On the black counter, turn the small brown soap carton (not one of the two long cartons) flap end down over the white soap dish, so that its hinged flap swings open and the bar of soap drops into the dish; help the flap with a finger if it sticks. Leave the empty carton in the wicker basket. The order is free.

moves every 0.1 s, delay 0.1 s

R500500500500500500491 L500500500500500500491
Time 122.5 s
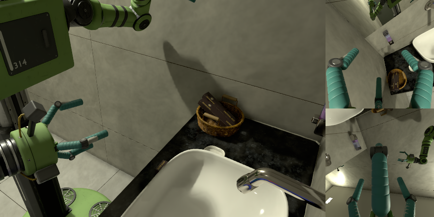C534 R468580356575507565436530571102e367612335 L527531461584529454450511414102e478571527

R497497499498500500500 L504507499499501502500
R492493497494499500483 L511518497498503506482
R486487495489498500500 L517534492498506511500
R482484493485497500490 L517547486498507515491
R479480493483497500500 L512556480499507517500
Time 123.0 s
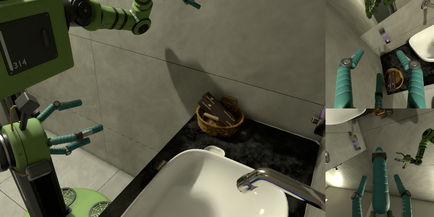C534 R464577355574514565435538566075e365608330 L532541459578537449444503417076e477577526

R477480492482497499491 L505559476501506517491
R479481493484497499500 L498559474502505516500
R484486494488497499500 L494558473503504515500
R490491496493498500500 L490557472504503514500
L488557471505503514500
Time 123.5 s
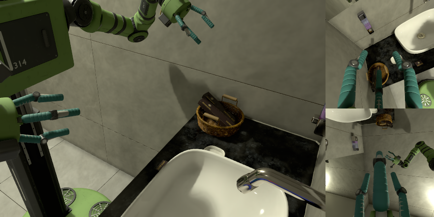C534 R456569352572528564433551553066e362599323 L532567447562556445439491421067e475584524

L485556471505502514500
L483555471505502514500
R500500500500500500500 L481553470505502514500
L481553470506502513500
L480553470506501513500
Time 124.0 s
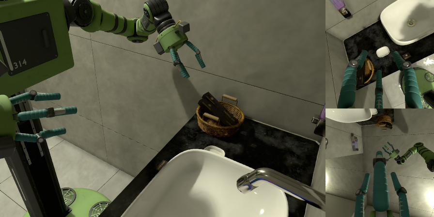C534 R455569352572529564432552553066e362598322 L524592434547572449439485422067e478584521

L479554470506501514500
L478553470506500514500
L477552470506500515500
L477552470506500515500
L477552470506501515500
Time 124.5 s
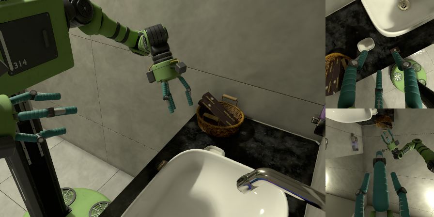C534 R455569352572529563432552553066e362598322 L515616420529585457443479421067e482595507

L478552470506501516500
L478551470505501517500
L481548473505501516500
L484543477504501514500
L490532483503501510500
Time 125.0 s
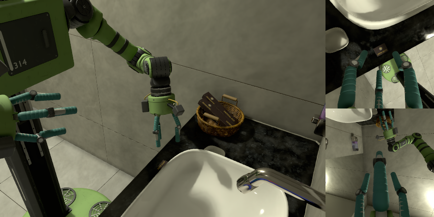C534 R455569352572529564432552553066e362598322 L505638407506593464448473419067e481605492

L494521489
L498511494500500502500
L499505498
hold
hold
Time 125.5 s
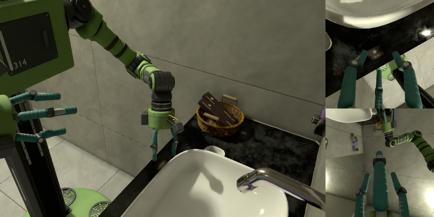C534 R455569352572529564432552553066e362598322 L504644404501594465449471419067e480607488

L500501500
L500509498
L501517495
L501523493
L501522493
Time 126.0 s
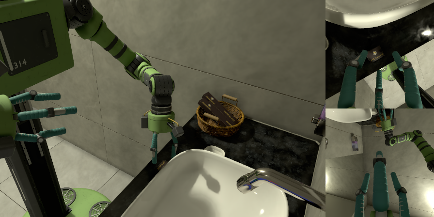C534 R455569352572529564432552553066e362598322 L504649403501594465449471419067e479609487

L500520494
L500517495
L500512496
L500508497
L500504498
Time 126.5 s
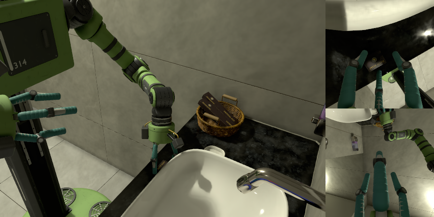C534 R455569352572529564432552553066e362598322 L504656401501594465449471419067e477610485

hold
hold
L500500500500501500472
hold
hold
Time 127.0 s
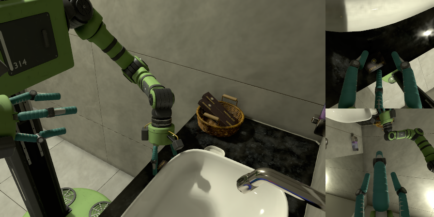C534 R455569352572529564432552553066e362598322 L504656400501594465448471420045e477610485

hold
hold
hold
hold
L500500500500500500505
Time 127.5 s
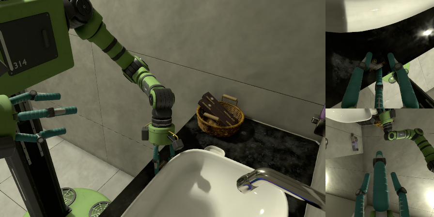C534 R455569352572529564432552553066e362598322 L504657400501594465448471420043e477610485

hold
hold
hold
hold
hold
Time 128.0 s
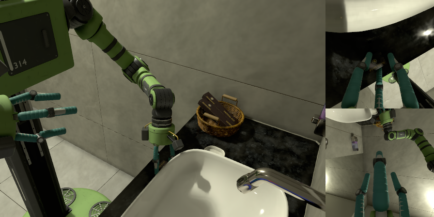C534 R455569352572529564432552553066e362598322 L504657401501594465448471420043e477610485

hold
hold
hold
hold
hold
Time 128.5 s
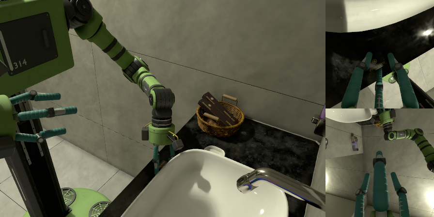C534 R455569352572529564432552553066e362598322 L504657400501594465448471420043e477610485

hold
hold
hold
hold
hold
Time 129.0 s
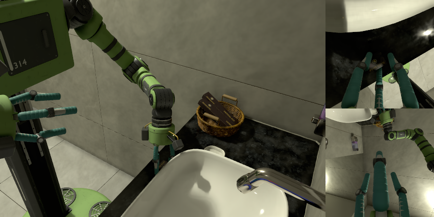C534 R455569352572529564432552553066e362598322 L504657400501594465448471420043e477610485

hold
hold
hold
hold
hold
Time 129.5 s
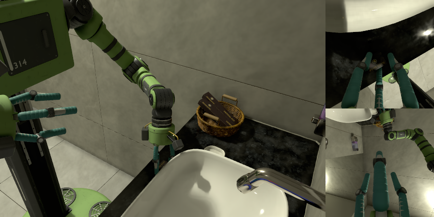C534 R455569352572529564432552553066e362598322 L504657400501594465448471420043e477610485

hold
hold
hold
hold
hold
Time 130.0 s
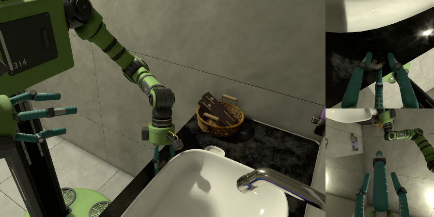C534 R455569352572529564432552553066e362598322 L504657400501594465448471420043e477610485

hold
hold
hold
hold
hold
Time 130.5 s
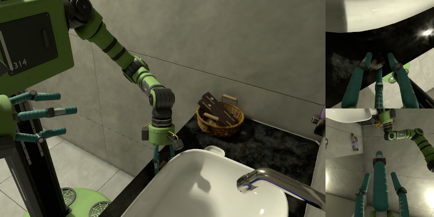C534 R455569352572529564432552553066e362598322 L504657400501594465448471420043e477610485

hold
hold
hold
hold
hold
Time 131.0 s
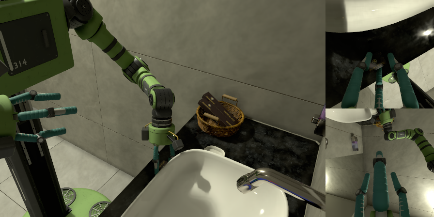C534 R455569352572529564432552553066e362598322 L504657400501594465448471420043e477610485

hold
hold
hold
hold
hold
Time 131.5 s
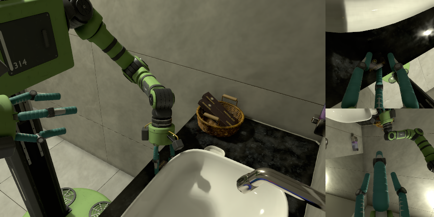C534 R455569352572529564432552553066e362598322 L504657400501594465448471420043e477610485

hold
hold
hold
hold
R505503505495499500500 L501489503
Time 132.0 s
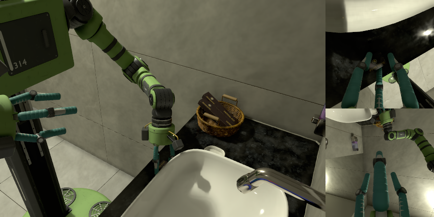C534 R455569352572529564432552553066e362598322 L504657400501594465448471420043e477610485

R509507510490498500500 L502477505500499500500
R515511517484497500500 L506464506500496500500
R518514521481497500500 L508460505501491502500e510493496
R521516524479497499500 L510461503502486503500e510494490
R522517525478496499500 L510466501503481504500
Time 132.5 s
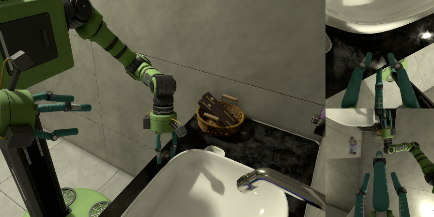C534 R462574359569543558431562537066e370595319 L507642403503594466456471415043e481608485

R522516526478496499500 L510469500504479504500
R522516527478496500500 L510471500504478504500e514490484
R522516528478497500500 L511471499504479504500e519482488
R523516528478496500500 L512471499504479504500e524475491
R523515528478496499500 L513472498503478505500e525471492
